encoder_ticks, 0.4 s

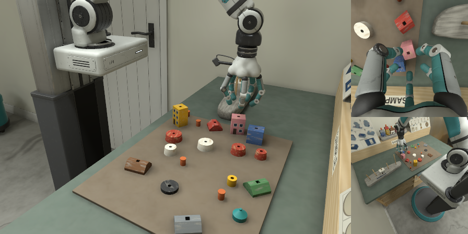R joints -5 36 100 0 45 -26, 607 48 947, 0 0 -100, 85 52 0, 58, tips 0 -37 147, 35 -11 147, 21 30 147, -22 30 147, -35 -11 147. Torso joints 730. Base. Camera 741 -794 1292, -36 82 -44, 91 41 1
1991,2453,3186,2047,2555,1747,58,0,-37,147,35,-11,147,21,30,147,-22,30,147,-35,-11,147,730,0,0,2048

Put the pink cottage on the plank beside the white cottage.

1991,2462,3184,2046,2548,1747,58,0,-37,147,36,-12,147,21,30,147,-22,30,147,-35,-12,147,730,0,0,2048
